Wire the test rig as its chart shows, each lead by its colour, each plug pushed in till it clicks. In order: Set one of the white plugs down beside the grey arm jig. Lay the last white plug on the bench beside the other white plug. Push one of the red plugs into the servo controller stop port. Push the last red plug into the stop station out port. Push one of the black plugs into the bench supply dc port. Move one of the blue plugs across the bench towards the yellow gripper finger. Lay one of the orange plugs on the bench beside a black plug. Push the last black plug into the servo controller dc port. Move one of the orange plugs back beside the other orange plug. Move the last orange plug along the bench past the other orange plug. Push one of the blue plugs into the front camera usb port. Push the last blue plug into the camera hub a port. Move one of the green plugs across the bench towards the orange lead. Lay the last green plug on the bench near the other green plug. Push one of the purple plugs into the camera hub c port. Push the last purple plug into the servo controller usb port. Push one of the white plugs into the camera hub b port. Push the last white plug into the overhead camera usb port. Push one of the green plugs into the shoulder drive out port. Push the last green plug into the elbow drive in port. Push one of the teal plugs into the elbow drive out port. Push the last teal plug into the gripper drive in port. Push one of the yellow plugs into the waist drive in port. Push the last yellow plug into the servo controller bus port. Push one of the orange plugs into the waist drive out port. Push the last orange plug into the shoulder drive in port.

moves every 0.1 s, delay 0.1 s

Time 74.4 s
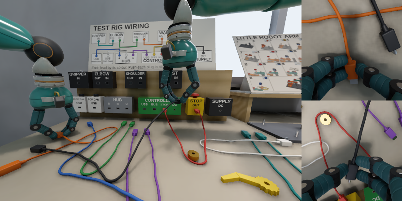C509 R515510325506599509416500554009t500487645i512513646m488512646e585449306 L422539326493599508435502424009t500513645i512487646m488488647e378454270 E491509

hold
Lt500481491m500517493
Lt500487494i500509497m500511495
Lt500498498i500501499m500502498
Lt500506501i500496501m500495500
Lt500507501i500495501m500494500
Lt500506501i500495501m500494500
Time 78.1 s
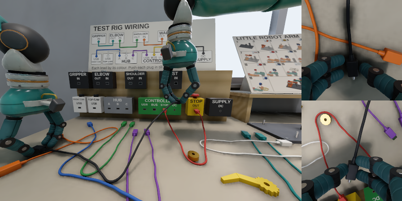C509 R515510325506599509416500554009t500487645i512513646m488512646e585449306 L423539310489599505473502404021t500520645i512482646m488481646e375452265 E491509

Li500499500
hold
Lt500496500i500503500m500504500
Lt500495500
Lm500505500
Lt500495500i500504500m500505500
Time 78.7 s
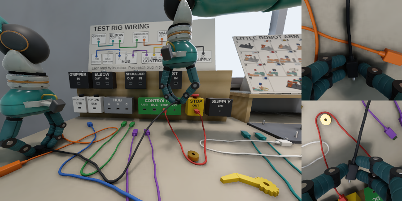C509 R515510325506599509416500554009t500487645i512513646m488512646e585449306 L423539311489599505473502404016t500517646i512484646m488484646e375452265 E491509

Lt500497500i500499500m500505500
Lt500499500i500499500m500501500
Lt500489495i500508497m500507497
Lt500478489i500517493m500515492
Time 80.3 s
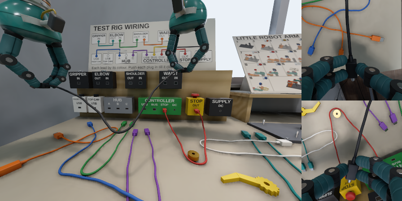C509 R519488325505599510414499550009t500487645i512513646m488512646e588441302 L430499312491599506462502407010t500513645i512485646m488488646e378437261 E491509

R519500501501493501500 L535475509501517500500t500482492i500515494m500515494
R520501501501493501500e520500487 L537488510500518500500
R520500501500493500500 L537496511500518500500
R520499502500492500500 L538500511501518500500
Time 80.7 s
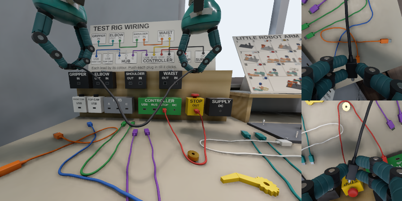C509 R528488326502599511409497540009t500487645i512513646m488512646e595442298 L447488317493599509438503421010t500514645i512486646m488488646e388431268 E491509

R520500502500492501500 L537501510501518499500e525498518
R521500501500493501500 L537501510500518499500
R521500501500493501500 L538500510501518499500
R520500501500492501500 L537500510501518499500
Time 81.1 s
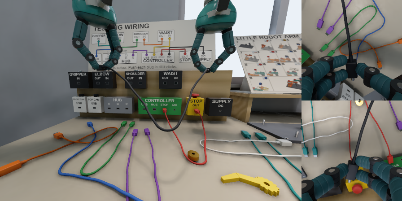C509 R537488326500599512404496529009t500487645i512513646m488512646e603443292 L464488321496599511419504441010t500514645i512486646m488488646e399431277 E491509

R520501501500492500500 L537500511501518499500
R520500501500493500500 L537500511501518499500e530503515
R520500502500493501500 L537500510500518500500e530502512
R520500502500492501500 L537500510500518499500e531504512
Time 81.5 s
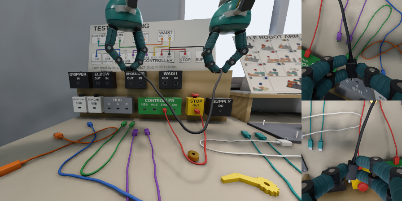C509 R546488327498599512402496518009t500487645i512513646m488512646e610445286 L481488326501599512406505466010t500514645i512486646m488488646e412432284 E491509

R520500501500492501500 L537501510501518499500e530506511
R520500501500493501500 L537500511501517499500e531506509
R520501501500493500500 L538501511501517499500e534506508
R520505503500493500500 L537506512501518499500
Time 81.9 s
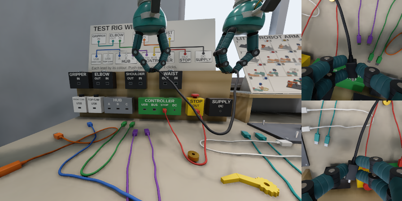C509 R555488327495599512400494506009t500487645i512513646m488512646e616446279 L497488331505599512400506492010t500514645i512486646m488488646e426435289 E491509

R520511505500493501500 L536513514501517499500
R518525509500494501500 L531527517500515499500t500480490i500516493m500516493
R514536513500495501500 L525538520500512499500
R511542514500496500500 L519544521501509500500t500478489i500518492m500518492
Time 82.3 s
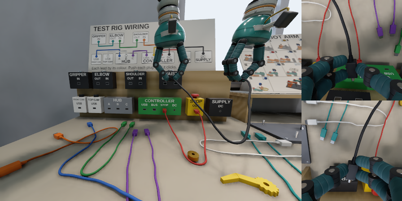C509 R563496330493599511400493496009t500487645i512513646m488512646e620448273 L512497337509599510402507517010t500514645i512486646m488488646e441442292 E491509

R509545515500497500500t500521489i500484493m500483492 L516546520501507500500t500475487i500520491m500520491e524529504
R507546516501498500500t500524487i500482492m500481491 L512546518501505499500t500474486i500521490m500521490e521529504
R505546515501498500500t500526485i500480491m500479490 L508545517501503499500e517528502
R503538512 L504538514e514523501
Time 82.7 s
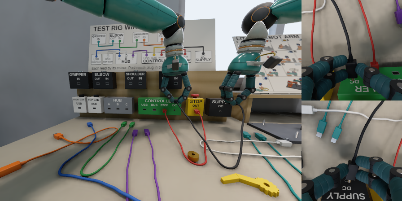C509 R567516337492599511401493492008t500487644i512513646m488512646e620452275 L519517346510599509404507526009t500513645i512486646m488488646e452455294 E491509

R501526509 L502526509
R500513504t500524487i500481492m500480491 L501513504500500500500t500477488i500520491m500519491
Rt500518491i500486494m500485493 Lt500482492i500515494m500515494
hold
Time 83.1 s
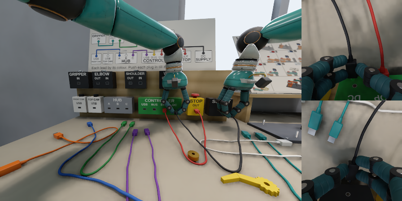C509 R567526340492599511401493491008t500488644i512513646m488512646e619455278 L520527349510599509404507527010t500513645i512486646m488488646e457463294 E491509

hold
Lm500515493
R500500502 L500499501
R501500505500499500500 L500499502500499500500
R501499506499499500500 L500500503
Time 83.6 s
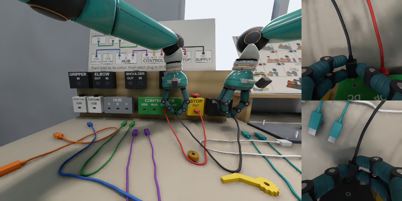C509 R567526341492599511401493492009t500488644i512514646m488513646e619455278 L519527349510599509404507527010t500514645i512486646m488488646e457463294 E491509

R501499506499499500500 L501500503499499501500
R500499506 L501500502499499501500
R500500505500499500500 L501499501500499500500
R501500506500499500500 L500499501500499500500
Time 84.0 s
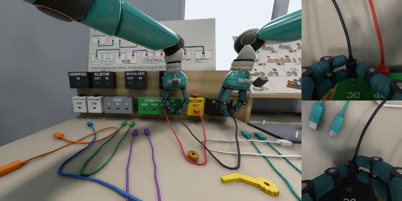C509 R568525343492599510401493490009t500488644i512514646m488513646e618456280 L520527350509599508403507525010t500514645i512486646m488488646e460464294 E491509

R501500506500499500500
R501500505499499500500 L500500501
R501500505 L500500503
R500499506e497497503 L501500505
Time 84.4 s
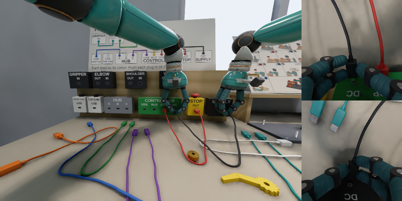C509 R568525346492599509401493489009t500488644i512514646m488513646e617457282 L520526351509599508403507524010t500514645i512486646m488488646e461464293 E491509

R500499506 L501500506
R501500506 L501500506t500480490i500516493m500515493
R502501507t500521489i500483493m500482492 L501500507t500478488i500518492m500517492
R502500508t500523488i500481492m500480491 L501500509t500475487i500520491m500519491
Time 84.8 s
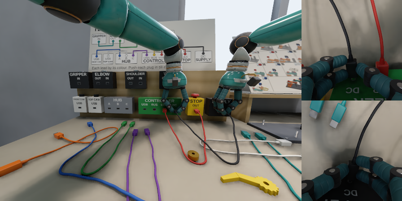C509 R568525348492599509401493488009t500488644i512514646m488513646e616456283 L520526352509599508403507524010t500514645i512486646m488488646e465465293 E491509

R501500509t500525486i500479491m500478490 L501500510t500474486i500522490m500520490
R502501511 L501500511
R502501512 L501501512
R501502502500500500500 L501502502500500500500t500474485i500521491
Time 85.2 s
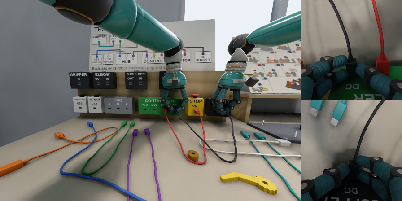C509 R568525349492599508401493488008t500489644i512514646m488513646e615457285 L520526355509599507403507524010t500514645i512486646m488488646e472467290 E491509

R500502500500500500500
R500501501500500500500 L499501502
L500500500
hold
